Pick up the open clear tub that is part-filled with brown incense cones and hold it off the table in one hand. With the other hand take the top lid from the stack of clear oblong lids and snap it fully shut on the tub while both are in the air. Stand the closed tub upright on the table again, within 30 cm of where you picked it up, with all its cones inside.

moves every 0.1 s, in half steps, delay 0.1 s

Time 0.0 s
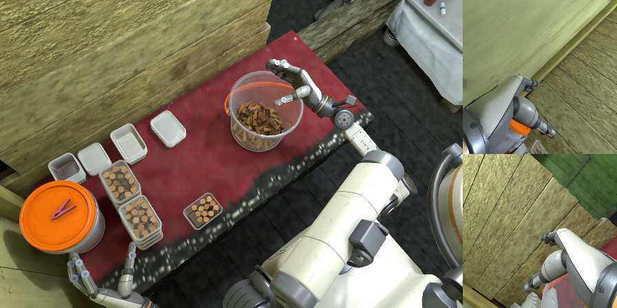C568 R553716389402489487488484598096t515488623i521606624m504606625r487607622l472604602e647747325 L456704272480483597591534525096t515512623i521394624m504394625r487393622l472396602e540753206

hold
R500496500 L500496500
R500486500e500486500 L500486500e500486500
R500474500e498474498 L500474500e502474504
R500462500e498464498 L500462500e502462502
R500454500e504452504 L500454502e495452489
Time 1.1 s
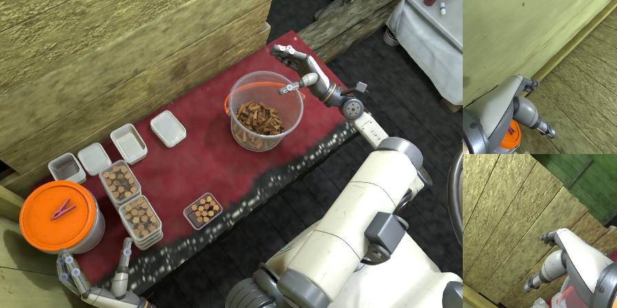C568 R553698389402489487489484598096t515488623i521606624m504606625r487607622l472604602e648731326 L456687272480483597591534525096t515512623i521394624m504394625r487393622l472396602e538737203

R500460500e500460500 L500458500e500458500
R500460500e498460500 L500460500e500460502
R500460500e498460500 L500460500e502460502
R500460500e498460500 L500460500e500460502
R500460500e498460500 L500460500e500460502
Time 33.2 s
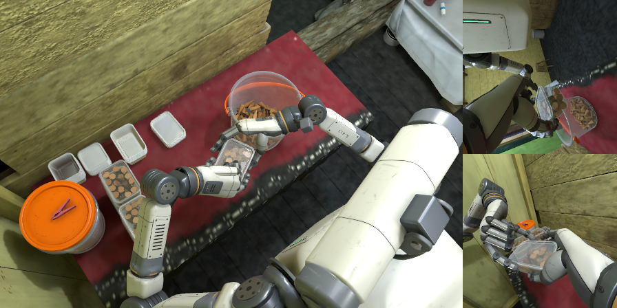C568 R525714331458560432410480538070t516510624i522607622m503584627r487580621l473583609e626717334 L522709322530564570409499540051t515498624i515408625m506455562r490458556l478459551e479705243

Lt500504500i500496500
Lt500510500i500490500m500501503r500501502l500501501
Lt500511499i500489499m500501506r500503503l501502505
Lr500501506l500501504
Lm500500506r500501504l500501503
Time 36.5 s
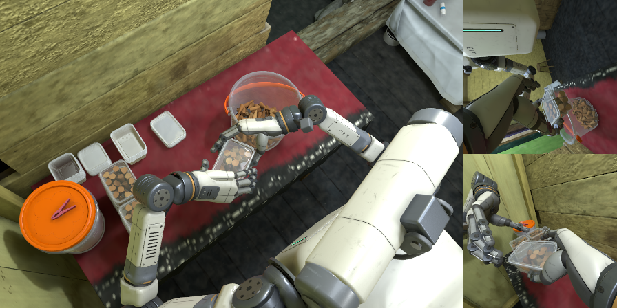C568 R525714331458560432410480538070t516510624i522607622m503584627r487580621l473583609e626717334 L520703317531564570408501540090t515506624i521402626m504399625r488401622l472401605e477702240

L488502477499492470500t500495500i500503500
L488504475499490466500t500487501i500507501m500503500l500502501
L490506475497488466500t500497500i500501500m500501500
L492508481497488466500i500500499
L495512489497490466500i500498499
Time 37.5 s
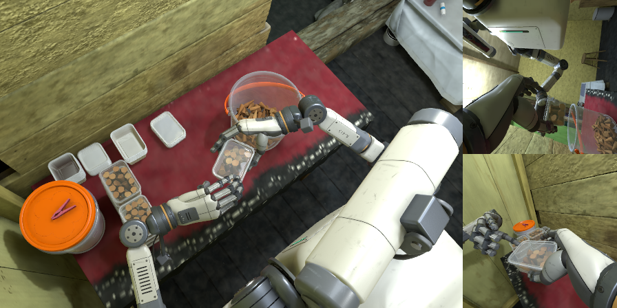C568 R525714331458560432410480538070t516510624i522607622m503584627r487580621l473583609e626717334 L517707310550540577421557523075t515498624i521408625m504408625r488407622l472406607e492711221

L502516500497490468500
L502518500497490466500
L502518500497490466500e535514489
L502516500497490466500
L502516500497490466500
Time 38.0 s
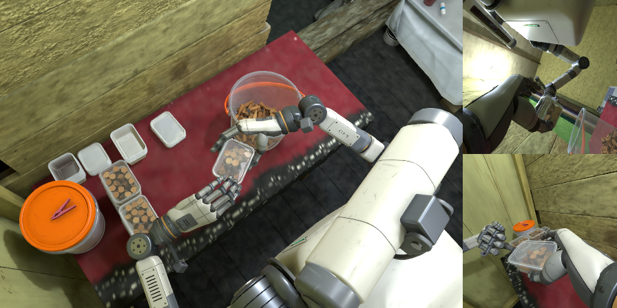C568 R525714331458560432410480538070t516510624i522607622m503584627r487580621l473583609e626717334 L517711310553525581441580514075t515498624i521408625m504408625r488407622l472406607e502716219

L502516498497488468500
L502516498497488468500
L504516500497490466500
L504516502497490466500
L505512507497490466500
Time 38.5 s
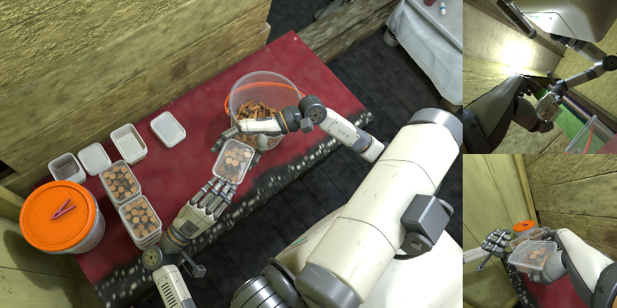C568 R525714331458560432410480538070t516510624i522607622m503584627r487580621l473583609e626717334 L518715310551510586469595508075t515498624i521408625m504408625r488407622l472406607e513720218

L511508513499490466500
L514508521499490468500
L517504530497490470500
L520502538496492476500
L526500547499496486500
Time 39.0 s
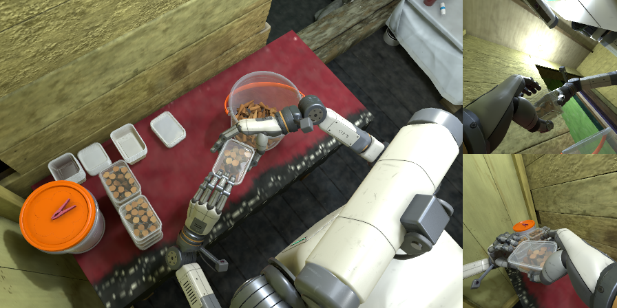C568 R525714331458560432410480538070t516510624i522607622m503584627r487580621l473583609e626717334 L520716316543496590498600505075t515498624i521408625m504408625r488407622l472406607e525723221

L524498547501498494500
L518498540
L512498523
hold
L502500502
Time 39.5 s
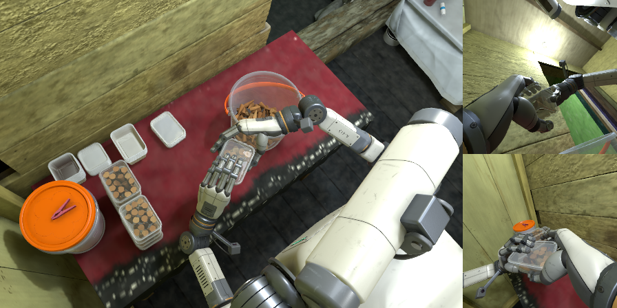C568 R525714331458560432410480538070t516510624i522607622m503584627r487580621l473583609e626717334 L525716326542495591503600505075t515498624i521408625m504408625r488407622l472406607e529726228

hold
L500500500
Lt502483500i500515500m500514500
Lt504468501i501516502m499514502
Lt504462497i502520499m499520497
Lt504462492i501521496m500520494
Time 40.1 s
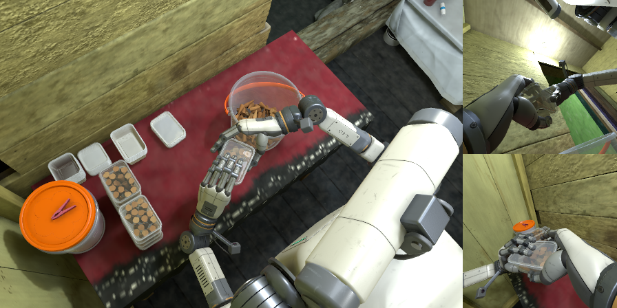C568 R525714331458560432410480538070t516510624i522607622m503584627r487580621l473583609e626717334 L525716326542495591503600505049t517483625i521419626m504418626r488407622l472406607e529726228

Lt504456486i500521496m501520494
Lt503457486i500521495m501520493
Lt501456486i500521495
Lt500455485
hold
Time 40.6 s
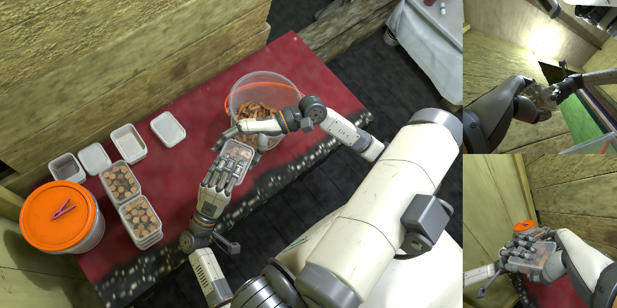C568 R525714331458560432410480538071t517510624i522607622m503584627r488579621l473583609e626717334 L525716326542495591503600505039t519478627i524424625m503424625r488407622l472406607e529726228

hold
Lt502465491i499516497m501515495
Lt500488499i500505500m500505499
Lt500501500i500499500m500499500r500499500l500499500
Lt500503499i500497500m499497500r500496500l500497499
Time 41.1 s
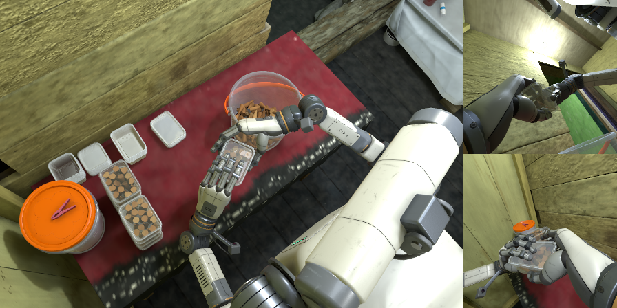C568 R525714331458560432410480538071t517509624i522607622m503584627r488580621l473583609e626717334 L525716326542495591503600504040t518479627i525424626m504424625r488407622l472406607e529726228

Lt500504499i500495500m500495500r500494500l500495498
Lt499518496i499484499m500484500r500491500l500492496
Lt498527495i498479500m500477500r500492500l500492496
Lt498519497i497485500m500484500r500493500
Lt498505500i498497500m500496500
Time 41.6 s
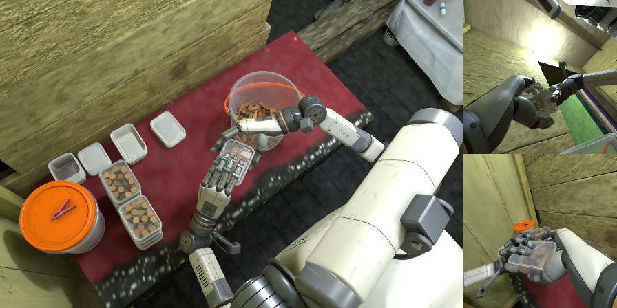C568 R525714331458560432410480538070t516510624i522607622m503584627r487579621l473583609e626717334 L525715326542494591503600505075t517497625i524407626m504407626r488397622l472398604e529726228

Lt499496501i498504500m501505500
hold
Lr500502500l500502501
Lr500505500l500504502
Lr500507500l500506503
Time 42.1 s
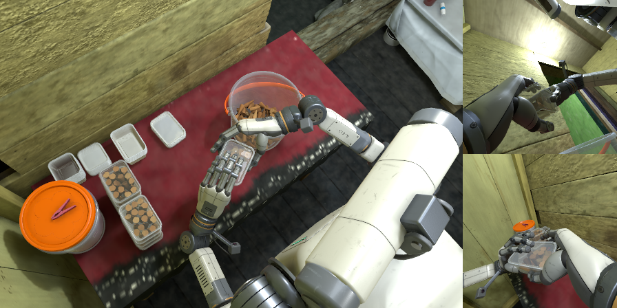C568 R525714331458560432410480538070t516510624i522607622m503584627r487579621l473583609e626717334 L525716326542495591503600505080t515501624i521405626m504406625r488394622l472396602e529726228

Lr500508500
Lr500507500l500504502
L498500498l501503502
L495500489
L490500477
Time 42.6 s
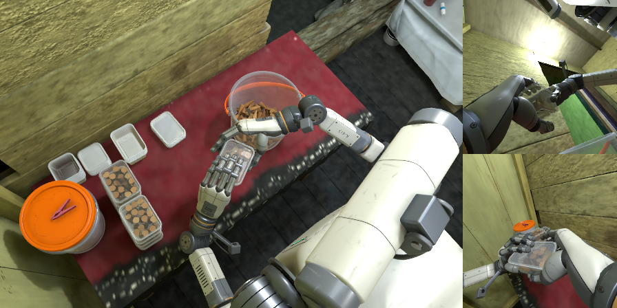C568 R525714331458560432410480538070t516510624i522607622m503584627r487579621l473583609e626717334 L525716326542495591503600505080t515501624i521405626m504406625r488405622l472403606e529726228

L482498462
L473498447e507490469
L468496433e519488468
L469490423500500498500e524484462
L485472424e525478452
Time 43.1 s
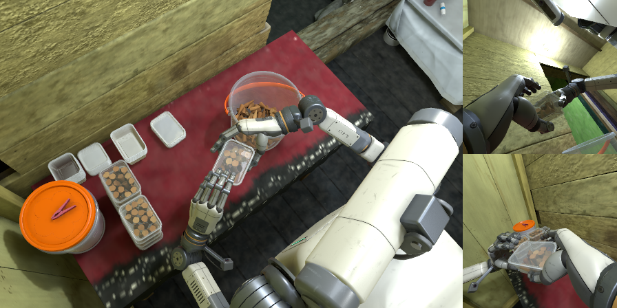C568 R525714331458560432410480538070t516510624i522607622m503584627r487579621l473583609e626717334 L519715313542495591502600504080t515501624i521405626m504406625r488405622l473406607e531724221

L503454430e533472449
L517448445
L522450462
L521458474
L516470479
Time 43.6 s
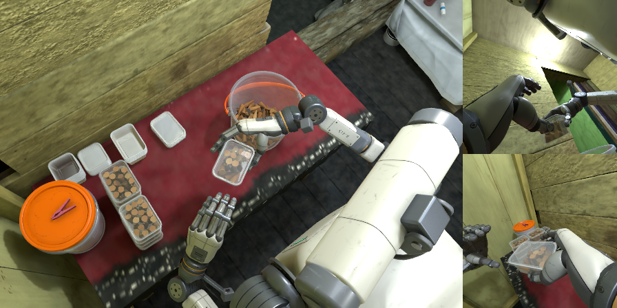C568 R525714331458560432410480538070t516510624i522607622m503584627r487579621l473583609e626717334 L520706298542496591502600504080t515501624i521405626m504406625r488405622l473406607e539717209

L507484489
L502494496
hold
hold
R495506493500504500500
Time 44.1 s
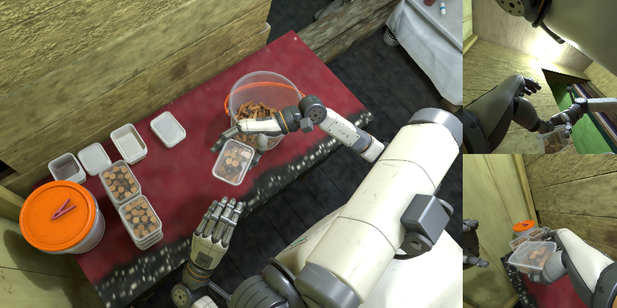C568 R525714331458560432410480538070t516510624i522607622m503584627r487579621l473583609e626717334 L523700294542495591502600504080t515501624i521405626m504406625r488405622l473406607e542714206

R489512485500510500500
R481522472498516502500
R473530465498522502500
R466542456498528504500
R463552452496532504500e486534392
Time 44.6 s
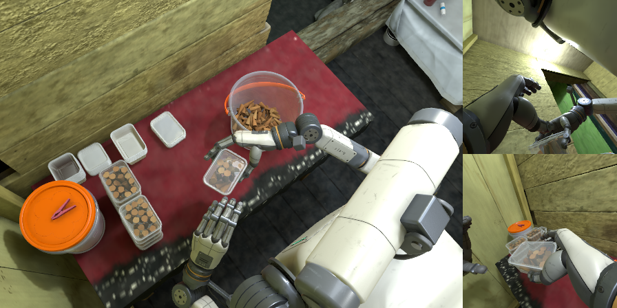C568 R521719326450559437415480548070t516510624i522607622m503584627r487579621l473583609e626720326 L523700294542495591502600504080t515501624i521405626m504406625r488405622l473406607e542714206

R464568454496530504500
R473584465498526502500
R484596476500520500500e507502446
R491600485500514500500e512498485
R495600491500510502500e507498509
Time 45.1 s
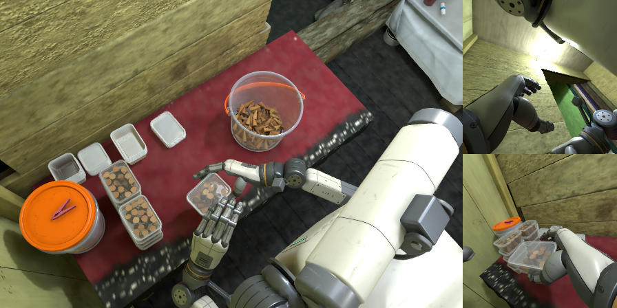C568 R512741316434556450431480569070t516510624i522607622m503584627r487579621l473583609e625725303 L523700294542495591502600504080t515501624i521405626m504406625r488405622l473406607e542714206

R496600496498510502500e502498522
R496594496498510500500e493500527
R498584496500508500500
R498572498500506500500
R500558500
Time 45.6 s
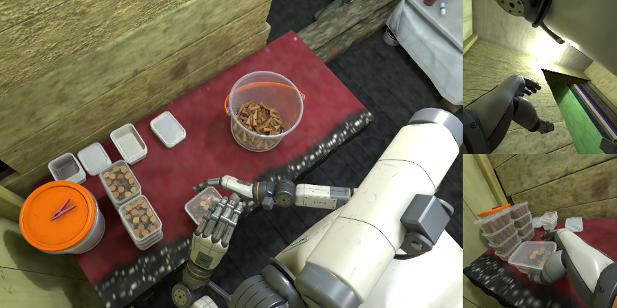C568 R511766314430555455437480575070t516510624i522607622m503584627r487579621l473583609e624725309 L523700294542495591502600504080t515501624i521405626m504406625r488405622l473406607e542714206

R500542500500502500500
R502530502
hold
R500504500
hold
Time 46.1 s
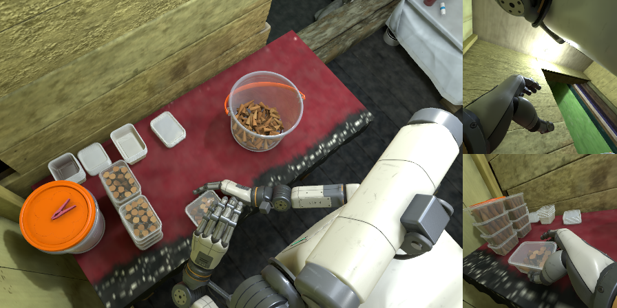C568 R511775314429555456438480576070t516510624i522607622m503584627r487579621l473583609e621725314 L523700294542495591502600504080t515501624i521405626m504406625r488405622l473406607e542714206

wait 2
R500502500
R500506500
R500508502
R500508500
R500506500
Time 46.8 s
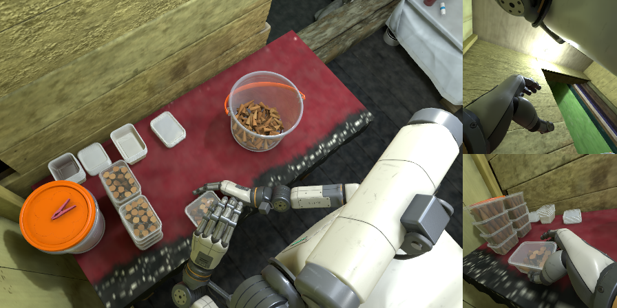C568 R511776314429555456438480576070t516510624i522607622m503584627r487579621l473583609e620726315 L523700294542495591502600504080t515501624i521405626m504406625r488405622l473406607e542714206

R500506500
R500508500
R500508500
R500498500
hold
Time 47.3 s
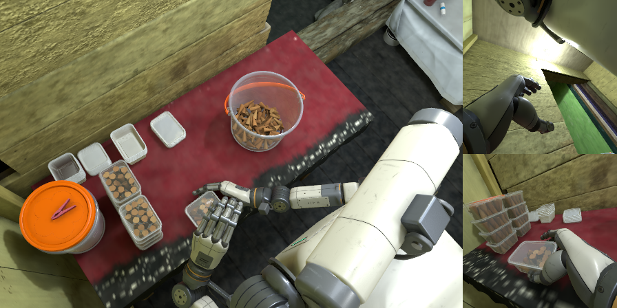C568 R511777314429555456438480576070t517510624i522607622m504584626r488579621l473583609e619726316 L523700294542495591502600504080t515501624i521405626m504406625r488405622l473406607e542714206

hold
hold
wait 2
Rt499505500i500502499m500498500r500499500
Rt501500500i500499500m500499500r500499500
Rt500498500i500502500m500502500r500502500l500502500
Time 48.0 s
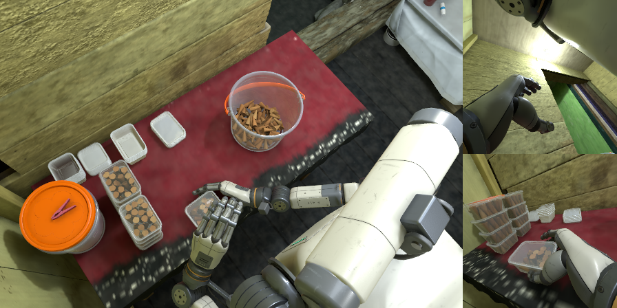C568 R511777314429555456438480576070t516510624i522608622m503584627r487580621l473583609e619726315 L523700294542495591502600504080t515501624i521405626m504406625r488405622l473406607e542714206

Rt500496500i500504500m500504500r500504500l500504500
Rt499487500i500505499m500516499r500515501l500514497
Rt499480499i499499501m500520499r500520500l499517494
Rt499485499i499496502m501515499r500519500l500513494
Ri499495502m501506499
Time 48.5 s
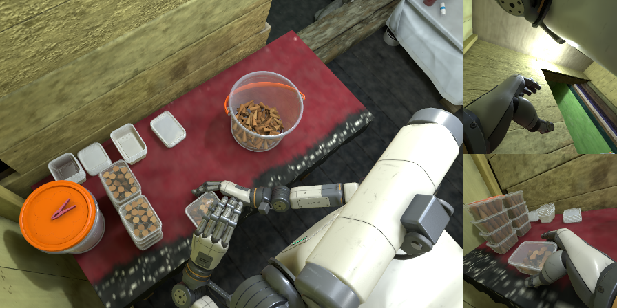C568 R511777314429555456438480576096t516492624i521611622m503602626r487598622l472598605e619726315 L523700294542495591502600504080t515501624i521405626m504406625r488405622l473406607e542714206

Ri500495502
Ri500497501
Ri500498501
hold
hold
hold
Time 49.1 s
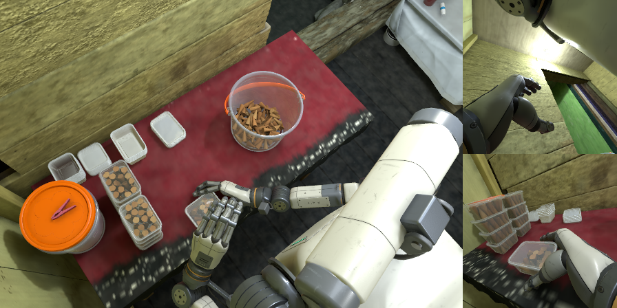C568 R511777314429555456438480576096t515489623i521604625m504605625r487605622l473600605e619726315 L523700294542495591502600504080t515501624i521405626m504406625r488405622l473406607e542714206

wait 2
R502496500
R504486502
R507472507
R509458509
R515444512
R521432516
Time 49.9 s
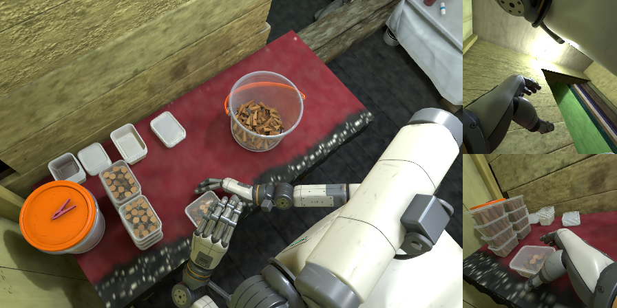C568 R512771316429555456438480576096t515489623i521604625m504605625r487605622l473600605e623725313 L523700294542495591502600504080t515501624i521405626m504406625r488405622l473406607e542714206

R522434518
R519440516
R515452514
R513464511
R507476507
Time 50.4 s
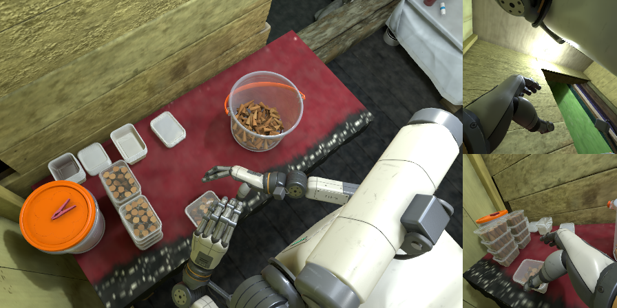C568 R517755320429555456438480576096t515489623i521604625m504605625r487605622l473600605e631723307 L523700294542495591502600504080t515501624i521405626m504406625r488405622l473406607e542714206

hold
R500496500
R500500500
hold
hold
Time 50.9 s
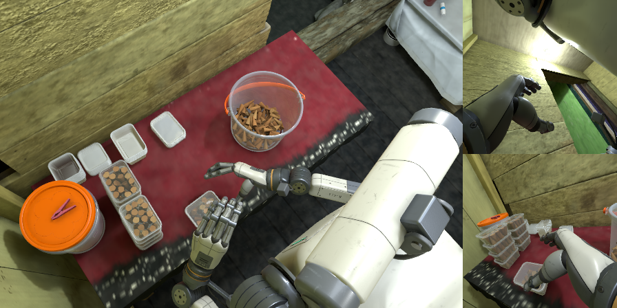C568 R519752321429555456438480576096t515489623i521604625m504605625r487605622l473600605e633722307 L523700294542495591502600504080t515501624i521405626m504406625r488405622l473406607e542714206

hold
hold
hold
hold
hold
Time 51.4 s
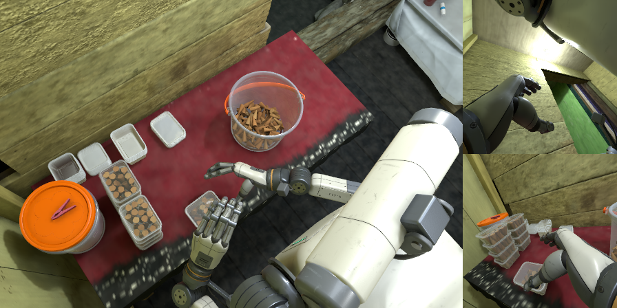C568 R519752321429555456438480576096t515489623i521604625m504605625r487605622l473600605e633722307 L523700294542495591502600504080t515501624i521405626m504406625r488405622l473406607e542714206

done
